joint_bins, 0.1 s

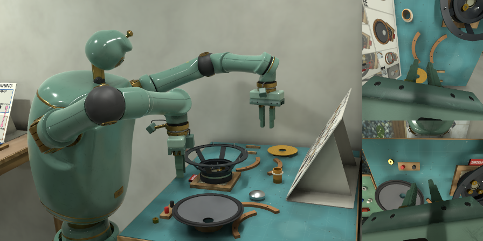R joints 131 27 -108 117 -98 89 44, 438 -81 115, 1 1 -100, -24 97 0, 30. L joints 127 38 -108 73 144 -111 -32, 622 283 165, 0 0 -100, -98 18 0, 22. Torso joints 191. Base. Camera 939 -1210 616, -38 88 -27, 92 38 -7

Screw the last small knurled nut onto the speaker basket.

129 142 120 142 122 124 98 69 128 128 128 128 128 128 128 52 128 128 128 128
